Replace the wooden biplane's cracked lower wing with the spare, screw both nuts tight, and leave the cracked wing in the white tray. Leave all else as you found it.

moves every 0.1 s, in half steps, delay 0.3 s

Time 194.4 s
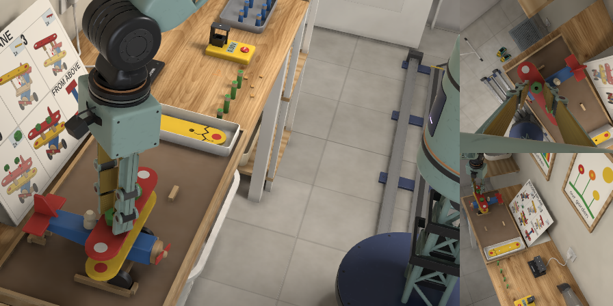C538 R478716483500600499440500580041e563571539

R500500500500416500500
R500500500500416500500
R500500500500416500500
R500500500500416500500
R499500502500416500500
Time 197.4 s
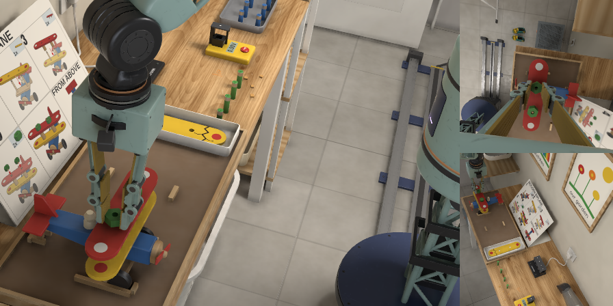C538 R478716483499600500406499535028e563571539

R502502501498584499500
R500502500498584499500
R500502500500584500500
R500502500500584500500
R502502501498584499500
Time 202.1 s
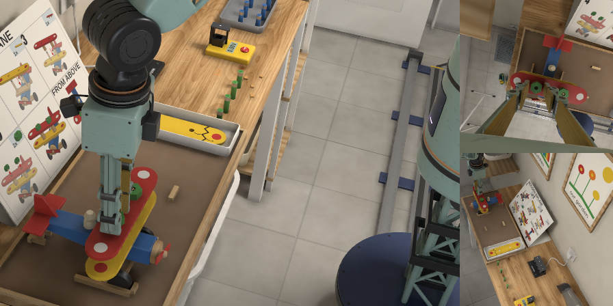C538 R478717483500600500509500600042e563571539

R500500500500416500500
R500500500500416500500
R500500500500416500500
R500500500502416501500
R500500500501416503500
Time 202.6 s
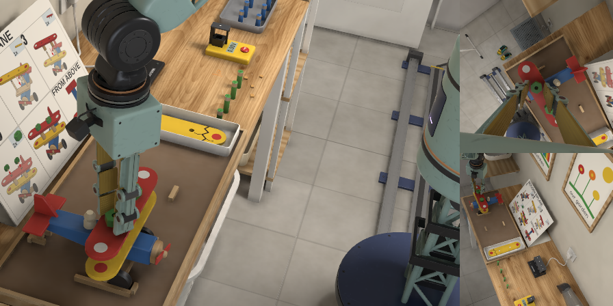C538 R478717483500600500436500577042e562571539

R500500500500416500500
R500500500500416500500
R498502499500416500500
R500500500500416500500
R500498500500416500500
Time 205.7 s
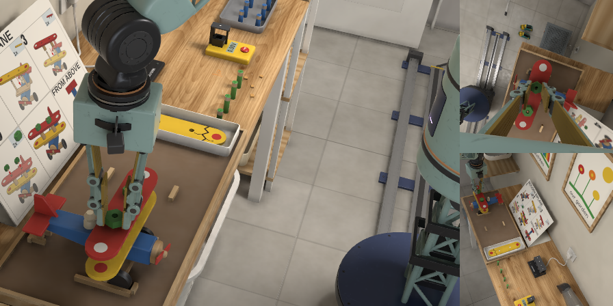C538 R478717483500600500401500517028e563572538

R500502500500584500500
R500502500500584500500
R500502500500584500500
R500502500499584502500
R500502500499584502500
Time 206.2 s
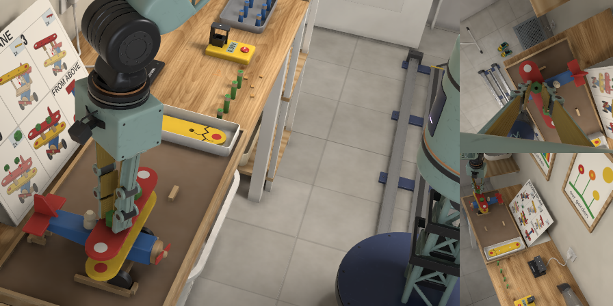C538 R478717483500600500442500581028e562572538

R500502500500586500500
R500502500498586499500
R500502500498584499500
R500502500500584500500
R500502500500584500500
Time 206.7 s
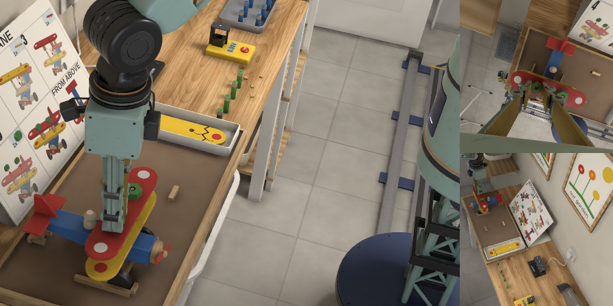C538 R478717483499600500516500599028e563571538

R500502500500584500500
R500502500498584499500
R500502500498584499500
R500502500500584500500
R500502500500584500500
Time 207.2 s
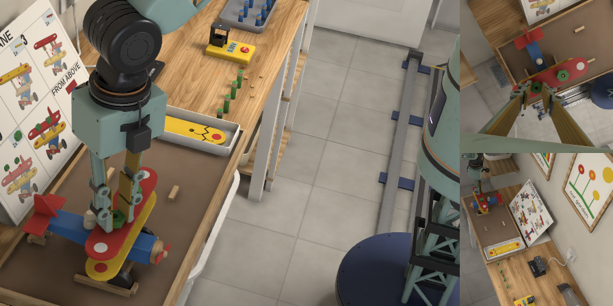C538 R478717483500600500581500559028e563571538

R500502500500584500500
R500502500498584499500
R500502500500584500500
R500502500500582500500
R500502500500558500500
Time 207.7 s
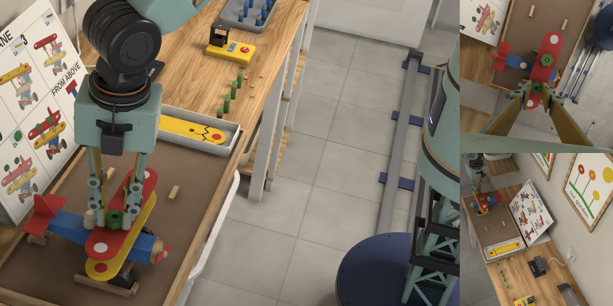C538 R478717483500600500599500486028e563572538

hold
R500502500500504500500
hold
R500502500500500500513
hold
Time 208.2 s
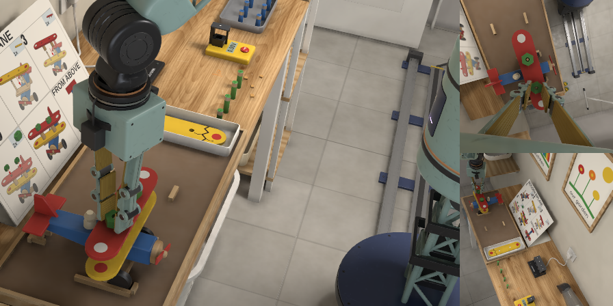C538 R478717483500600500576500435028e562572538

hold
R500498500
R500498500500496500500
R500498500500470500500
R500500500500438500500
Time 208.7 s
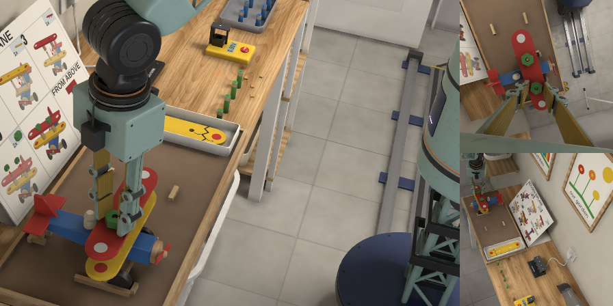C538 R478718483500600500575500434042e562572538

R500500500500420500500
R500500500500416500500
R500500500500416500500
R500500500500416500500
R500500500500416500500
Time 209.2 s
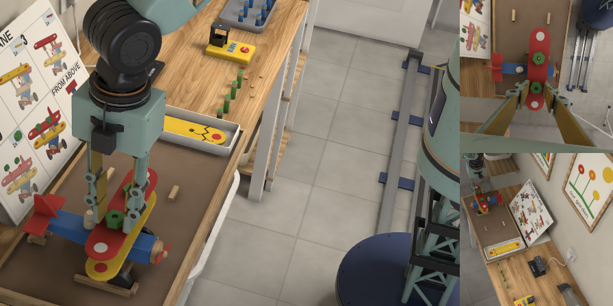C538 R478717483500600500597500474042e563571538

R500500500500416500500
R500500500500416500500
R500500500500416500500
R500500500500416500500
R500500500500416500500
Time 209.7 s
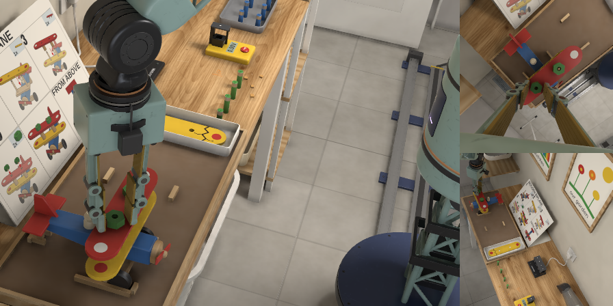C538 R478717483500600500587501549042e563571539

R500500500500416500500
R500500500500416500500
R500500500500416500500
R500500500502416501500
R500500500502416501500
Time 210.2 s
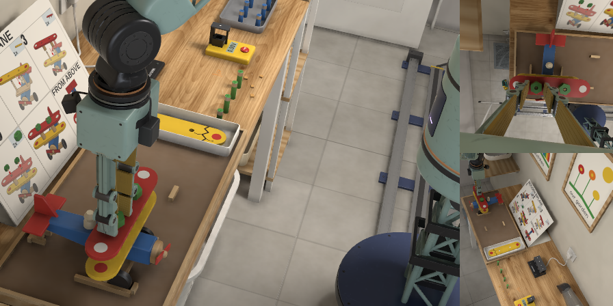C538 R478717483500600499527501596042e562571539

R500500500500416500500
R500500500500416500500
R500500500500416500500
R500500500500416500500
R500500500500416500500
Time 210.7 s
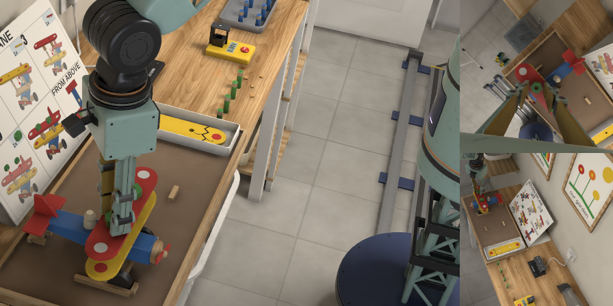C538 R478717483500600500452500588042e562571539

R500500500500416500500
R500500500500416500500
R500500500500416500500
R500500500500416500500
R500500500500416500500
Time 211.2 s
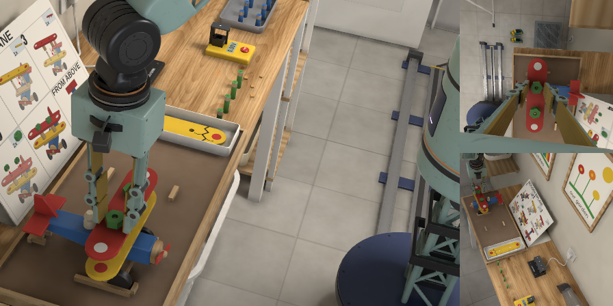C538 R478717483500600500404500528042e562572539

R500500500500416500500
R500500500500416500500
R500498500499416502500
R500500500499416502500
R500500500500416500500
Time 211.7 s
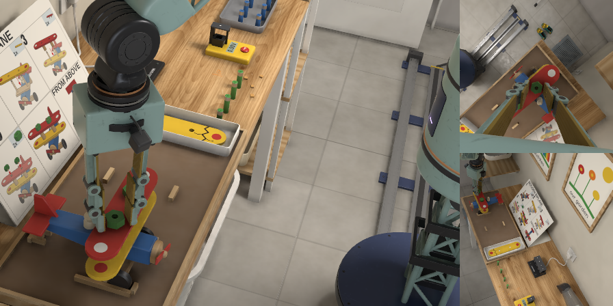C538 R478717483500600500412500453042e562572539

R500500500500416500500
R500500500500426500481
R500500500500456500500
hold
hold
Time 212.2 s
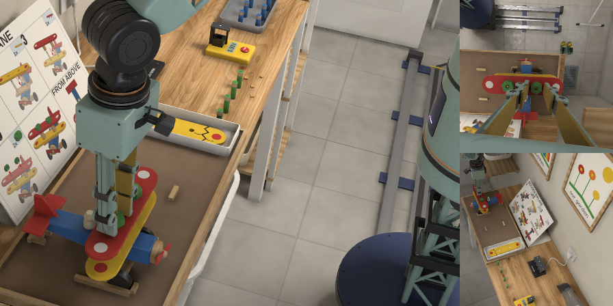C538 R478717483500600500470500405042e562571539

hold
hold
R500500500500512500493
R500500500500542500504
R500500500500570500500
R500500500500582500500
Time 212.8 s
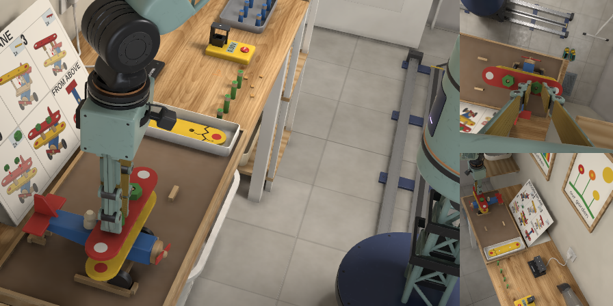C538 R478717483500600500482500402029e562572539

R500500500500584500500
R500500500500584500500
R500500500500584500500
R500500500500584500500
R500500500500586500500
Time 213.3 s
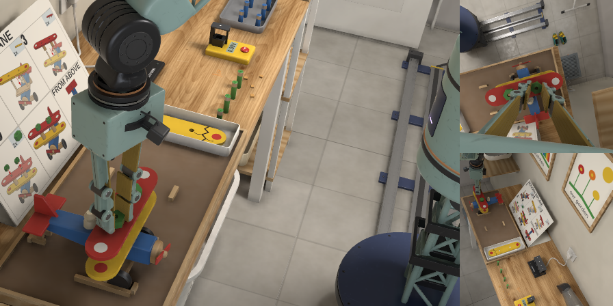C538 R478717483500600499430499428028e562572539

R500500500500584500500
R500500500500584500500
R500500500500584500500
R500500500500584500500
R500500500498584499500
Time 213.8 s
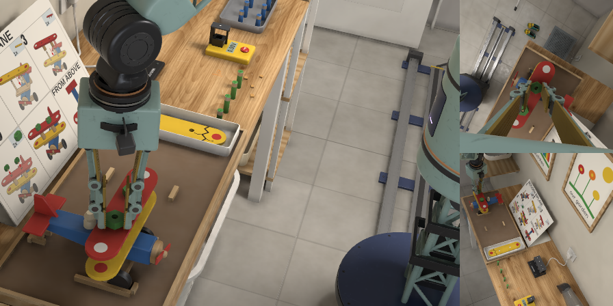C538 R478717483499600500400499498028e563571539

R500500500498584499500
R500500500498584499500
R500500500500584500500
R500500500500584500500
R500500500498584499500
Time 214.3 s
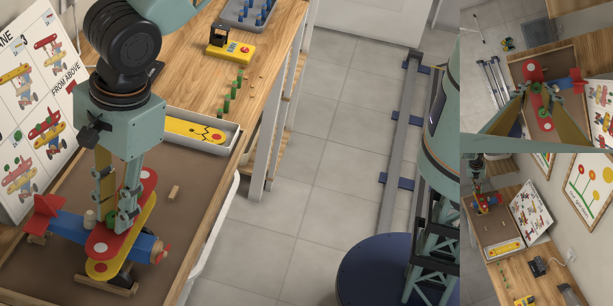C538 R478718483499600500428500569028e563571538

R500500500498586499500
R500500500498586499500
R500500500500584500500
R500500500500584500500
R500500500498584499500
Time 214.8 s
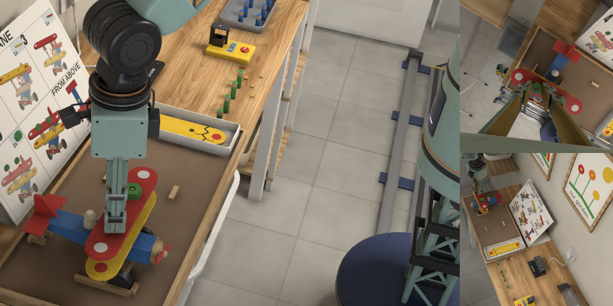C538 R478718483499600500497500600028e562572538

R500500500498584499500
R500500500500584500500
R500500500500584500500
R500500500500584500500
R500500500500584500500
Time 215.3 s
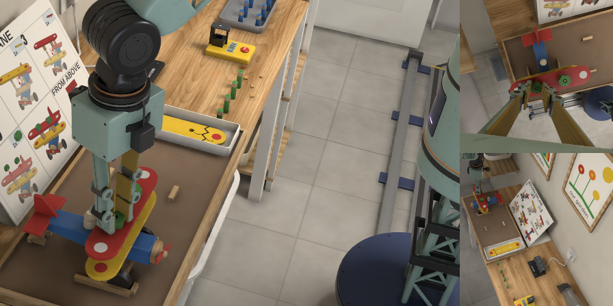C538 R478718483500600500568500573028e562572538

R500500500500584500500
R500500500498584499500
R500500500500584500500
R500500500500584500500
R500500500500584500500
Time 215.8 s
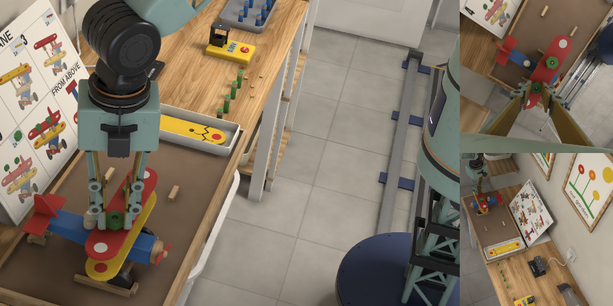C538 R478718483500600500600500504028e562572538

R500500500500564500500
R500500500500530500500
hold
hold
R500500500500500500513
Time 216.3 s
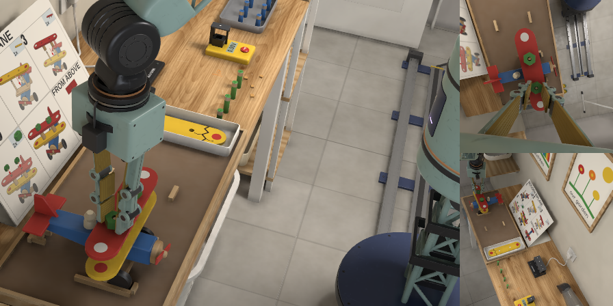C538 R478718483500600500578500437028e562572538

hold
hold
hold
R500500500500492500500
R500500500500462500500
R500500500500432500500
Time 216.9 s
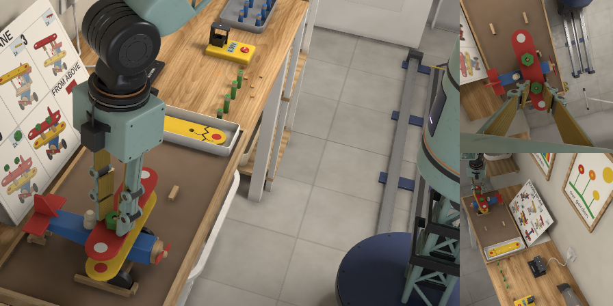C538 R478718483500600500576500435042e562572538

R500500500500416500500
R500500500500416500500
R500500500500416500500
R500500500500416500500
R500500500500416500500
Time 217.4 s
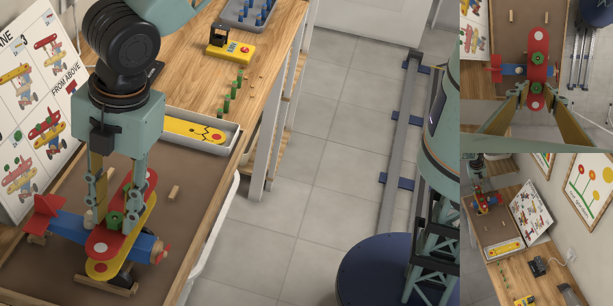C538 R478718483500600500596500471042e562572538

R500500500500416500500
R500500500500416500500
R500500500500416500500
R500500500500416500500
R500500500500416500500
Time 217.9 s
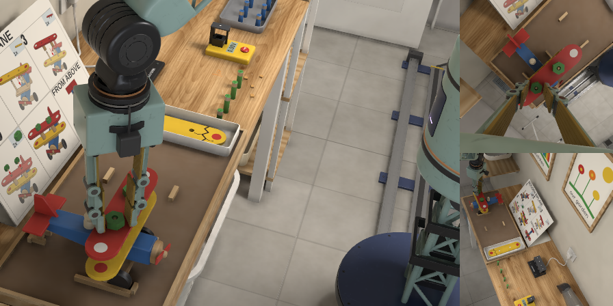C538 R478718483500600500589500546042e562572538

R500500500500418500500
R500500500500416500500
R500500500500416500500
R500500500500416500500
R500500500500416500500
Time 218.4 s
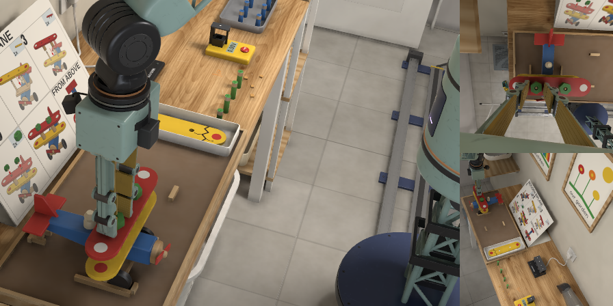C538 R478718483500600500531500595042e562572538

R500500500500416500500
R500500500500418500500
R500500500500418500500
R500500500500416500500
R500500500500416500500
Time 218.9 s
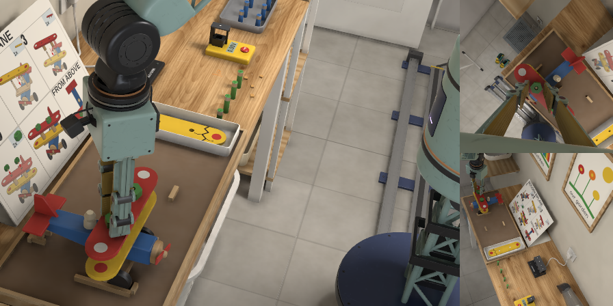C538 R478718483500600500455500589042e562572539

R500500500499416502500
R500500500499416502500
R500498500502416501500
R500500500502416501500
R500500500500424500475
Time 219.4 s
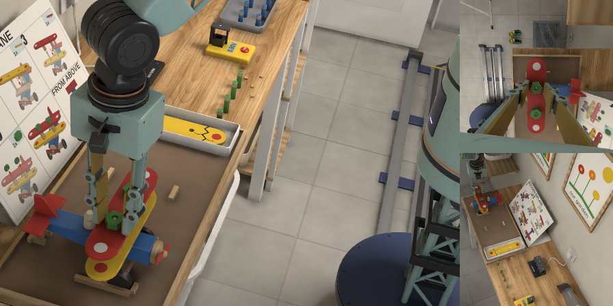C538 R478718483500600500405500533042e562572539

R500500500500454500500
hold
hold
hold
hold
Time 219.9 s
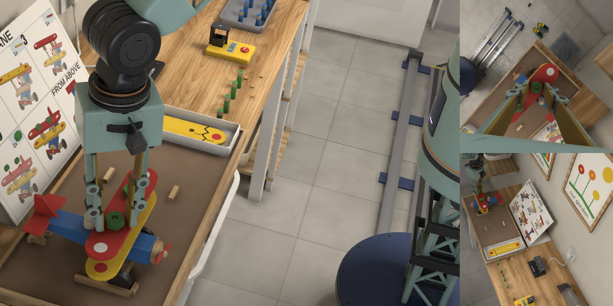C538 R478718483500600500406500467042e562572538

R499500502500508500500
R499500502500538500500
R499500502500566500500
R500500500500580500500
R500500500500582500500
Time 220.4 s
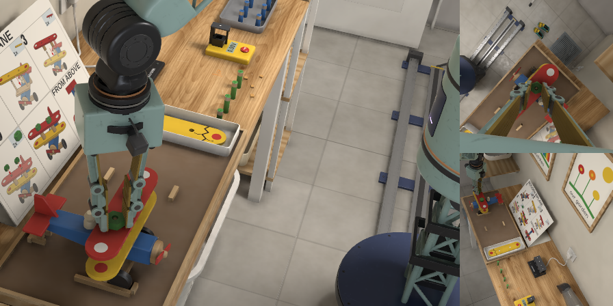C538 R478718483500600500405500469028e562572538

R500500500500582500500
R500500500500582500500
R500500500500582500500
R500500500500582500500
R500500500500582500500
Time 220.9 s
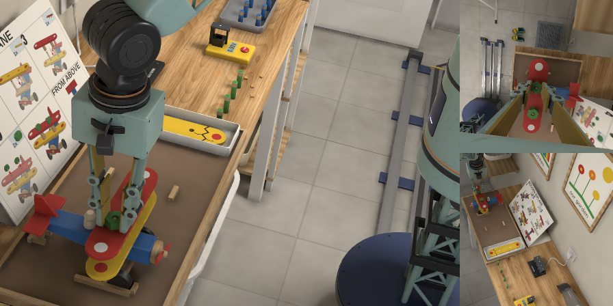C538 R478718483500600500407500536028e562572538

R499500502500584500500
R500500500500582500500
R500500500500582500500
R500500500500582500500
R500500500500582500500
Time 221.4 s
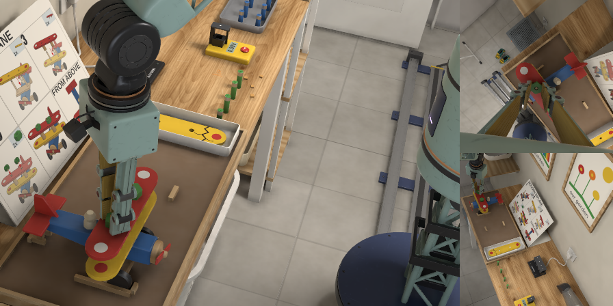C538 R478718483500600500458500591028e562572538

R500500500500582500500
R500500500500582500500
R500500500500582500500
R500500500500582500500
R500500500500584500500
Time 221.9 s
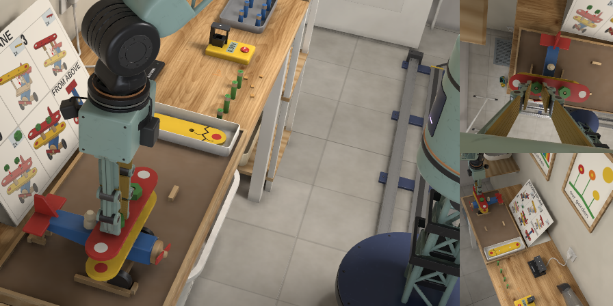C538 R478718483500600500532500595028e562572538

R500500500500582500500
R500500500500582500500
R500500500500582500500
R500500500500582500500
R500500500500558500500
